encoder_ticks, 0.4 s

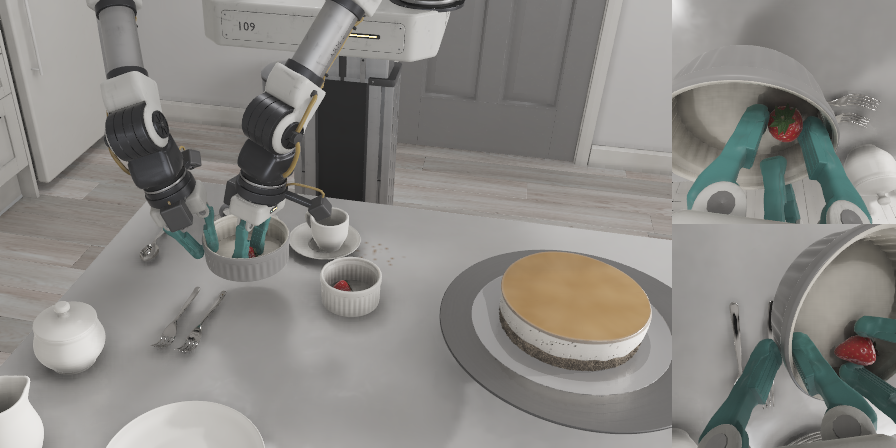R joints 15 76 32 73 -17 44 -11, 521 -66 92, -12 34 -93, -32 88 36, 6. L joints 1 69 25 80 -26 30 -74, 525 3 99, 7 -20 -98, 97 -23 12, 23. Torso joints 772. Camera 1323 303 676, -83 -18 -53, -22 98 1
2222,2910,2413,2876,1856,2550,1928,6,2059,2828,2336,2960,1753,2385,1206,23,772

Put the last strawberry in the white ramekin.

2224,2910,2416,2877,1857,2552,1925,0,2083,2731,2340,3035,1774,2411,1242,17,772
